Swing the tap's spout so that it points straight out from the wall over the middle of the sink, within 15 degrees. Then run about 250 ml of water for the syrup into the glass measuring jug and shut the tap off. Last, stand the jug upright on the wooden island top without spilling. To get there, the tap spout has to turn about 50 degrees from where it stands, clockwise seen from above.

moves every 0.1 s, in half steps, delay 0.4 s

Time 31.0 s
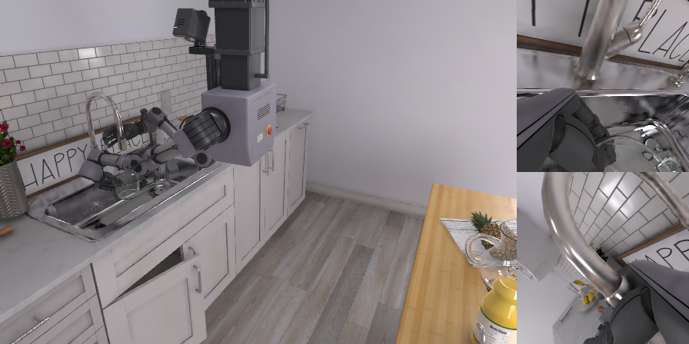C524 R346627624498511401400500502054t515513625i524582626m505582625r486583622l464583610e441656641 L334691646563557553577467445000t516466624i520454624m505451623r489451622l472452609e393633574

R500498544t499500500i500499500m500499500r500499500l500499500
R502500564r500502500
R504500581i500501500
R503500591t500498500
R499502594500502498500
R495504594504508498500
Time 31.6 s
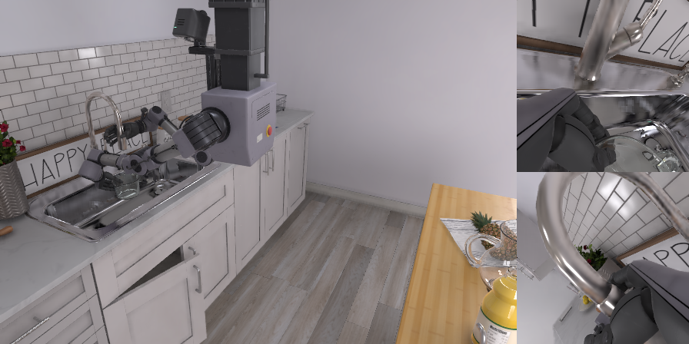C524 R346627630499511401400500501047t515518625i523579626m505580625r486578622l465578610e441655647 L333691646562558553577467445000t516466624i520454624m505451623r489451622l472452609e393633574

R486510583510516497500
R475514572515524495500 Lt507475490m500513491
R468516563516530496500
R466518561519532494500
R466518557519530494500
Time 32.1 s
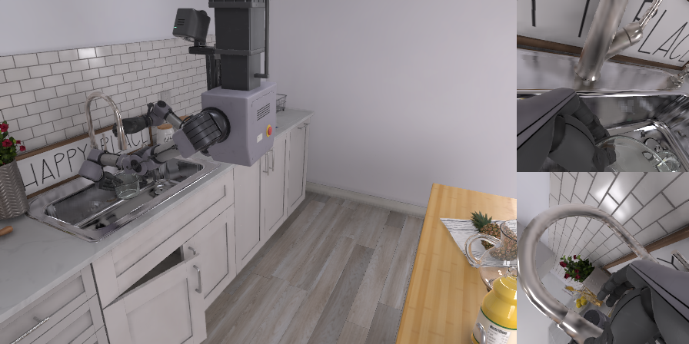C524 R346627654496512401400500504051t515514625i523580626m505580625r486581622l465580610e443650668 L333691647562557553577468445000t516466624i520454624m505451623r489451622l472452609e393634574

R467518555519530494500
R465518555519532494500
R465518553516530496500
R459520548518530496500
R454522542519528494500
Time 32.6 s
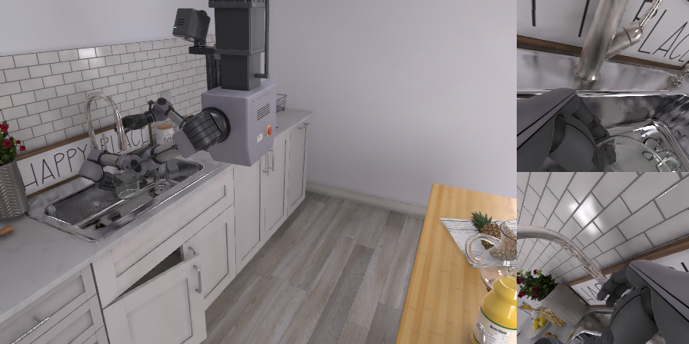C524 R338633672473528408404503529051t515514625i523580626m505580625r486581622l465580610e442647672 L334691646562557553577467445000t516466624i520454624m505451623r489451622l472452609e393633574

R444522519513522495500
R442522497508514499500
R453518486
R471510485
R487504491
